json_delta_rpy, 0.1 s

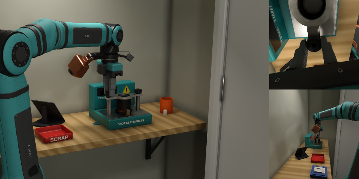R 516 -69 135, 1 1 -100, -55 -83 -1, 27. Camera -1045 -707 573, 92 31 -25, 33 -94 2

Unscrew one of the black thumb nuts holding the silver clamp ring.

{"arm": {"position": {"x": 0.4, "y": -0.6, "z": 0.3}, "rotation": {"roll": 0.0, "pitch": 0.0, "yaw": -1.1}, "grip": 0.35}}
